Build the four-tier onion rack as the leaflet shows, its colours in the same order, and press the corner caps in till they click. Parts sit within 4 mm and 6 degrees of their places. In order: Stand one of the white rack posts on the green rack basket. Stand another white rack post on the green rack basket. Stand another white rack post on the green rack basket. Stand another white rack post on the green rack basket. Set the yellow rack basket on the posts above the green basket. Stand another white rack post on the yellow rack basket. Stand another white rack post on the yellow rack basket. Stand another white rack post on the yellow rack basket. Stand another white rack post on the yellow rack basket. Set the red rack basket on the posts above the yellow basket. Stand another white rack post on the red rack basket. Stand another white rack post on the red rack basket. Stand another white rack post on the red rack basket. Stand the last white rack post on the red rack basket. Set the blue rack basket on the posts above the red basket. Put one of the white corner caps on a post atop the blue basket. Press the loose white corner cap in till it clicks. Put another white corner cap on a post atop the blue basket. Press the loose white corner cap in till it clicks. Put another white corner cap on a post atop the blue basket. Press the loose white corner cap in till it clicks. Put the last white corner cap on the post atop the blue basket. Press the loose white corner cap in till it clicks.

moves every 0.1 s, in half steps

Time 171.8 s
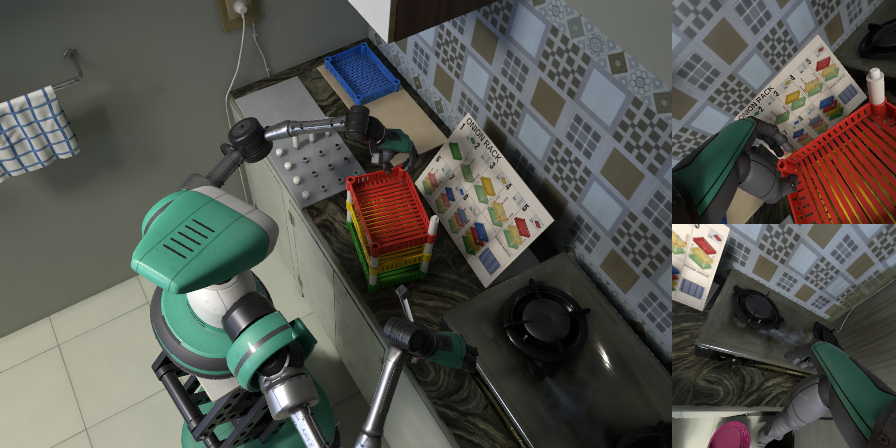C557 R555821375500600500600500509096t515488623i521606624m504606625r487607622l472604602e498817307 L537819508503600499404502473031t514477624i524430625m507430625r490460566l479460559e438807523

L452534596500482503500e440520536
L452534596502482501500e441518532
L453536594500482500500
L453538594499482502500
L453540594499484502500
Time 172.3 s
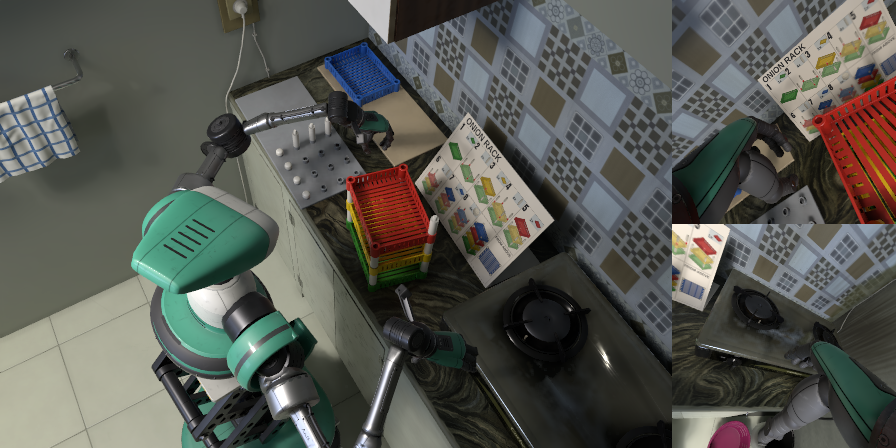C557 R555821375500600500600500509096t515488623i521606624m504606625r487607622l472604602e498818307 L524828533502600499410501457031t514477624i524430625m507430625r490460566l479461560e423813531

L453542594502482501500
L454542593502482501500
L456544591500482500500
L454544593500482500500e457510509
L454544593502482501500e461506507
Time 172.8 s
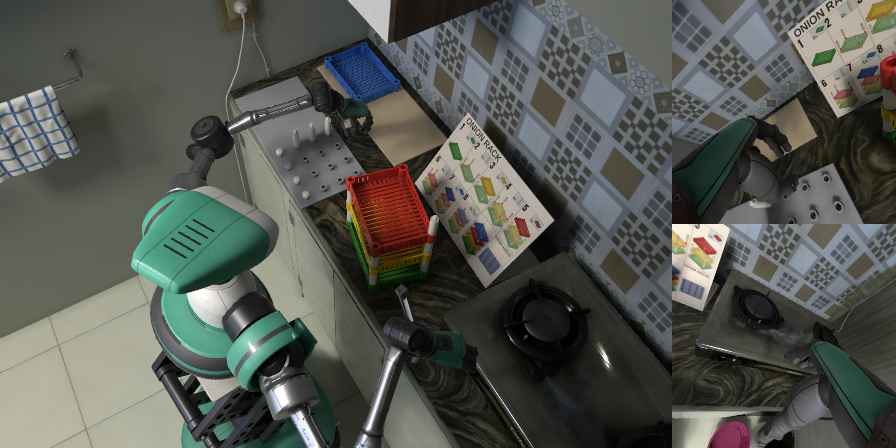C557 R555821375500600500600500509096t515488623i521606624m504606625r487607622l472604602e498818307 L511840558501600500418501443031t514477624i524430625m507430625r490460566l479461560e410818534

L454542593502482501500
L454544593500482500500
L454544593500482500500
L454544593500482500500
L456542591500482500500
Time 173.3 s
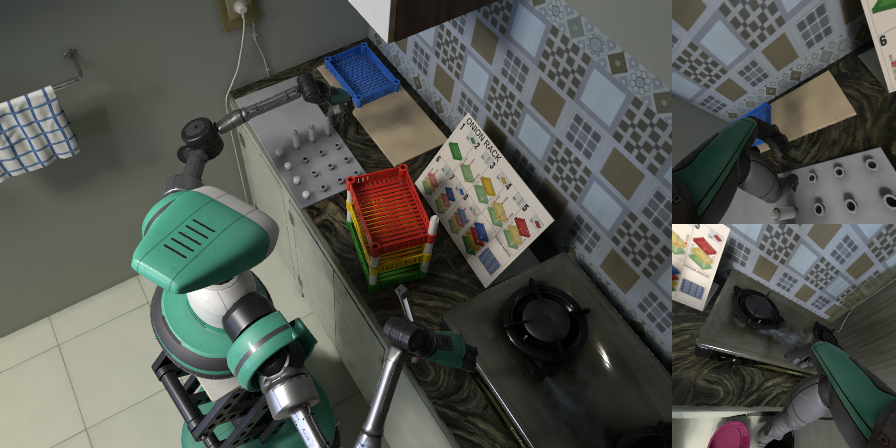C557 R555821375500600500600500509096t515488623i521606624m504606625r487607622l472604602e498818307 L500850580501600500427500432032t514477624i524430625m507430625r490460566l479461560e403820534

L455542588502482501500
L460540582502484501500
L471538558502490501500
L485534531501494498500e500504500
L495520511
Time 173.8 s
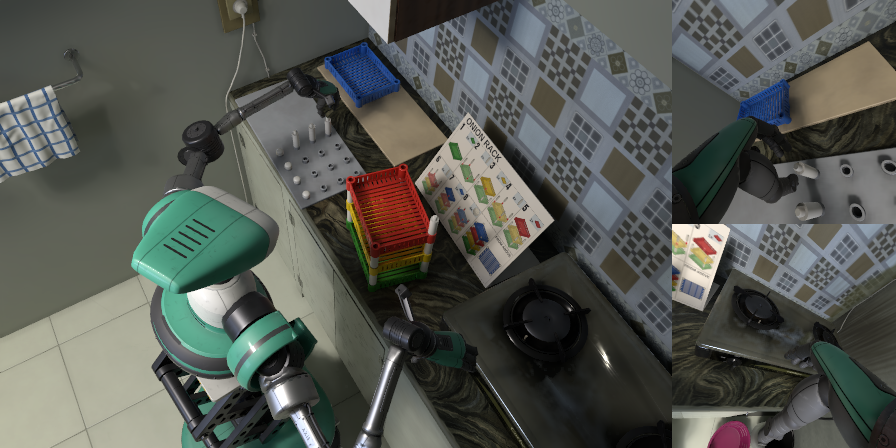C557 R555821375500600500600500509096t515488623i521606624m504606625r487607622l472604602e498818307 L489862599500600500437500423032t514477624i524430625m507430625r490460566l479461560e404823534

hold
hold
hold
L500516500
L498532499t501498500i500502500m500502500
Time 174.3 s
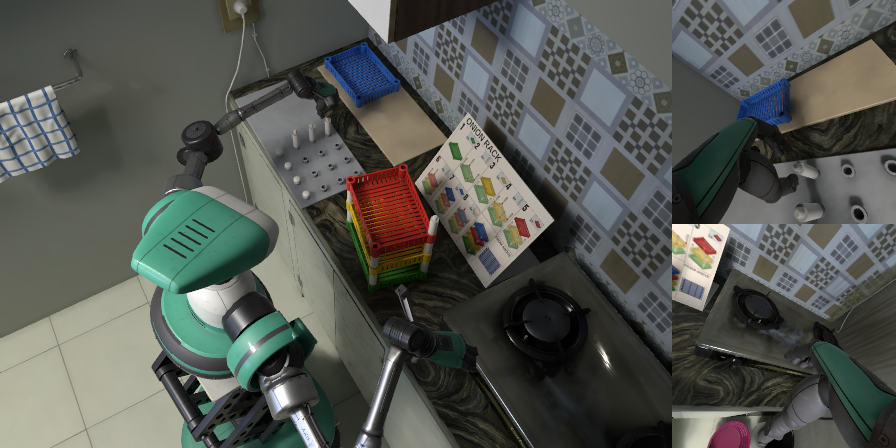C557 R555821375500600500600500509096t515488623i521606624m504606625r487607622l472604602e498817307 L489863600501600500437501422032t514477624i524430625m507430625r490460566l479461560e403823534

L498546499t501496500
L500548500t500499500
L500544500t500494500i500506500m500505500
L500532500t500491500i500505500
L500518500t500494500i500505500m500505500
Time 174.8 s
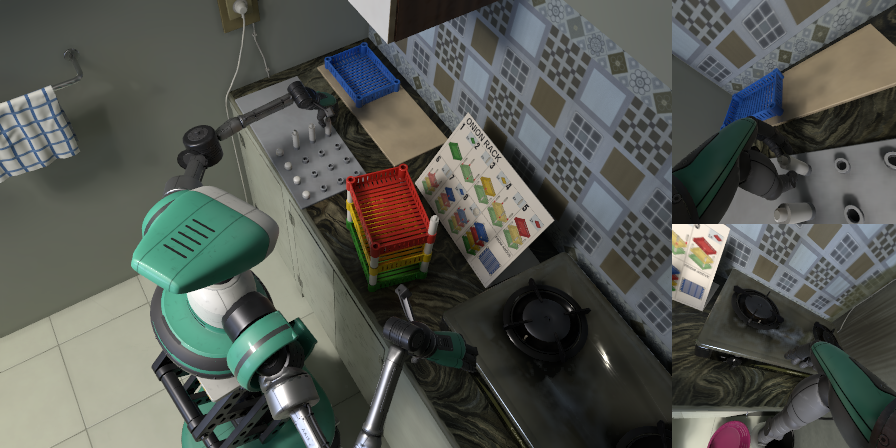C557 R555821375500600500600500509096t515488623i521606624m504606625r487607622l472604602e498818307 L489875600501600500437500422020t515470624i524436625m507435625r490460566l479461560e403827533

L500506500t500497500i500505500m500505500
Lt500501500i500503500m500501500
Lt501494498i500502499m500502499r500500499l500500499
Lt501486496i499503498m499504498r500500497l501500497
L500496500t502482494i499506498m499507497
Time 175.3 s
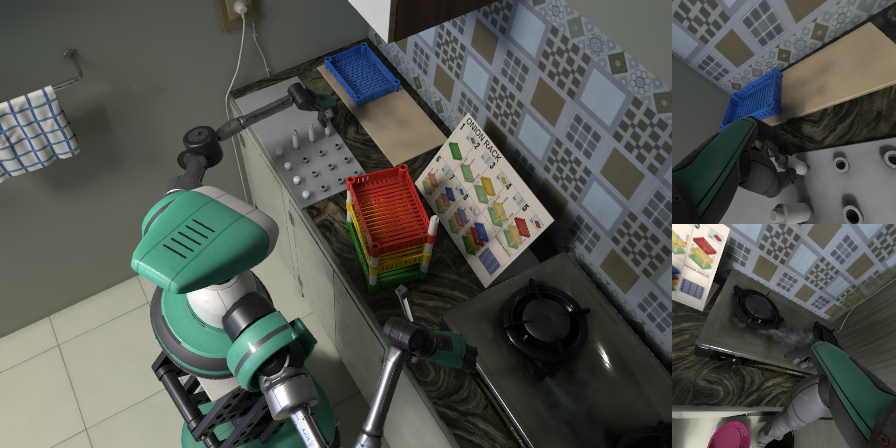C557 R555821375500600500600500509096t515488623i521606624m504606625r487607622l472604602e498818307 L489876600501600500437501422015t515467624i524438625m506437625r490460565l479461559e403827533

L500478500t501484495i499507498r500500497l501499497
L500454497i499508498m500508497r500500497l501499497
L503428482500502500500r500500497
L506414463500506500500r500500497l500500498
L512418438500510500500r500500497l500500498e479472505
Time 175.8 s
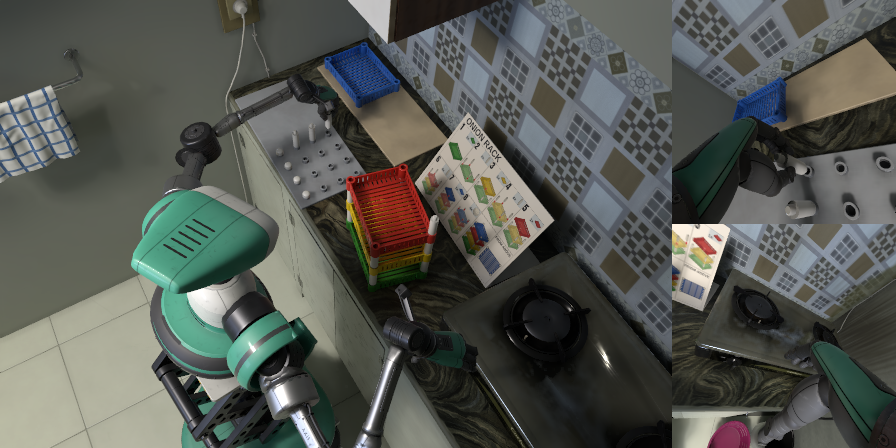C557 R555821375500600500600500509096t515488623i521606624m504606625r487607622l472604602e498817307 L490863596501600500435501424013t515466624i524438625m506437625r490460561l479460554e401824534

L517432417499512502500
L518440408499514502500r500499498l500499498
L521442405500516500500
L519442403500516500500
L519442403499516502500r499499499l500499499
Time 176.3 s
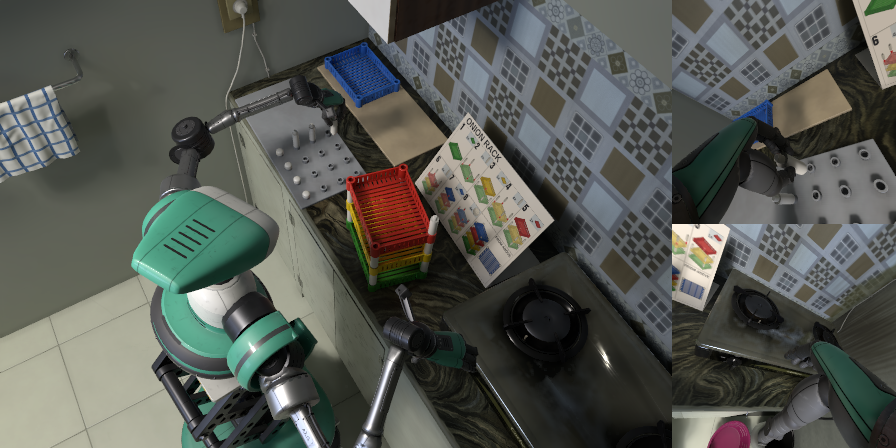C557 R555821375500600500600500509096t515488623i521606624m504606625r487607622l472604602e498818307 L495846573501600501426501432013t515466624i524438625m506437625r491460558l479459552e397819535

L521442405499514502500
L521442405497514500500e514482500
L521442405498516499500r500499499e517480500
L521442405500516500500e527480500
L521442405499516502500e536480498
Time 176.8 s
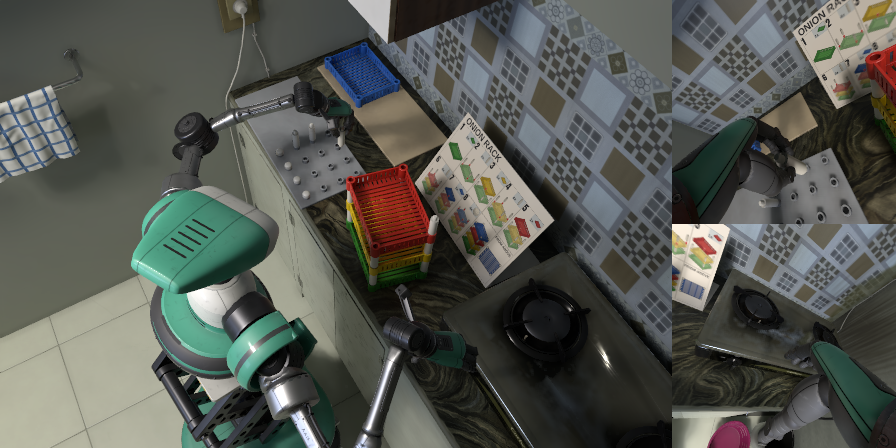C557 R555821375500600500600500509096t515488623i521606624m504606625r487607622l472604602e498817307 L501831548501600501418501443013t515466624i524438625m506437625r490458557l478458551e401815535

L519444406499514502500e539478496
L521444405500514500500r500499499
L519448401500514500500
L520458399499516502500
L522466396497516500500
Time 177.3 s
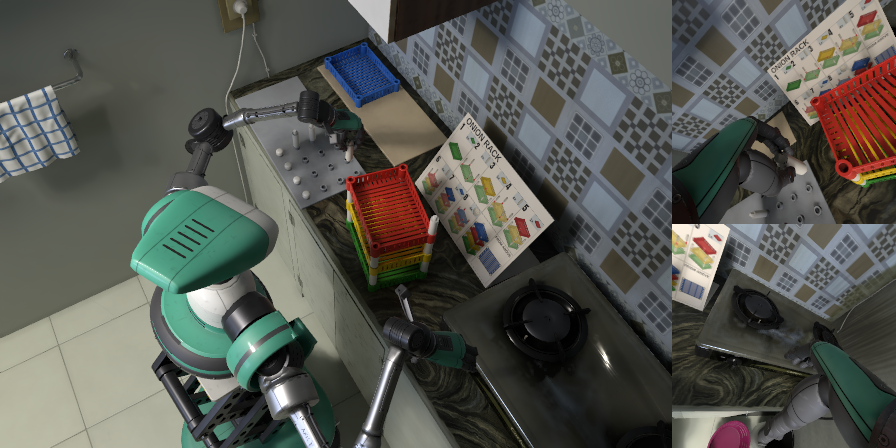C557 R555821375500600500600500509096t515488623i521606624m504606625r487607622l472604602e498817307 L507817522500600501411500454013t515466624i524438625m506437625r490457556l478458551e413809533

L523478394498514499500
L523486391500514500500e551480482
L523490391500516500500
L523492391500516500500
L524494390500514500500
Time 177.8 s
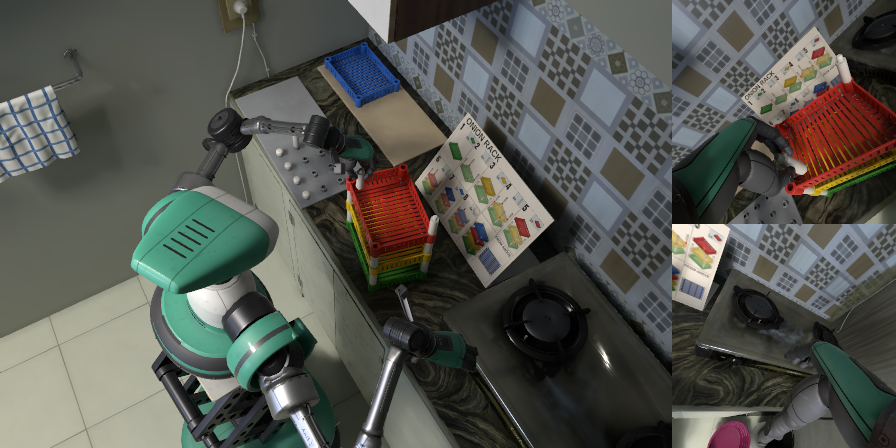C557 R555821375500600500600500509096t515488623i521606624m504606625r487607622l472604602e498817307 L513814494500600501406500467013t515466624i524438625m506437625r490457556l478458551e428805528

L524496390500514500500
L523494391500516500500
L523494391498516499500e557478457
L520494395498514499500
L519498403500512500500
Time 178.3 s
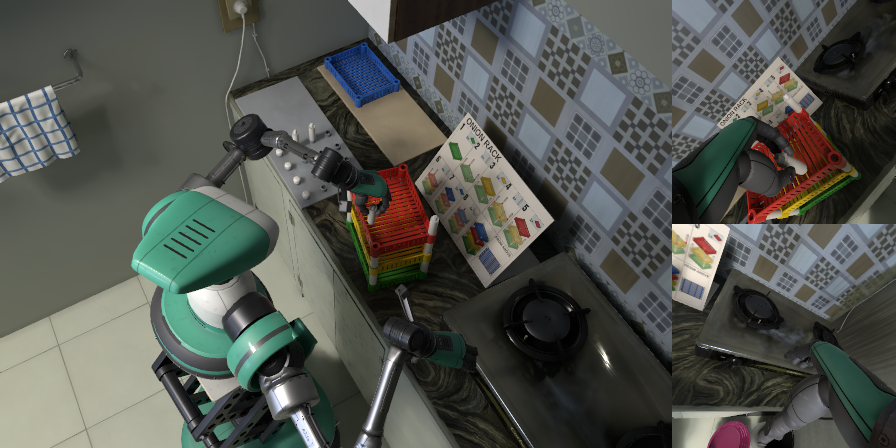C557 R555821375500600500600500509096t515488623i521606624m504606625r487607622l472604602e498818307 L519812468500600501402500479013t515466624i524438625m506437625r490457556l478458551e444800518

L513510433500508500500
L508522464498504499500
L502518487
L500508497
hold
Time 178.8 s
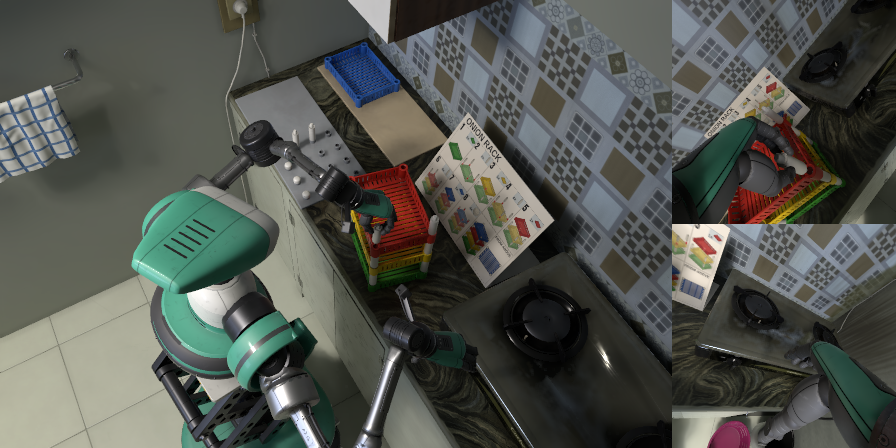C557 R555821375500600500600500509096t515488623i521606624m504606625r487607622l472604602e498818307 L522815455500600500401501484013t515466624i524438625m506437625r490457556l478458551e449801513

hold
L498508499500500497500
L497516498496500495500i498508497
L497518498498500496500
L497516500
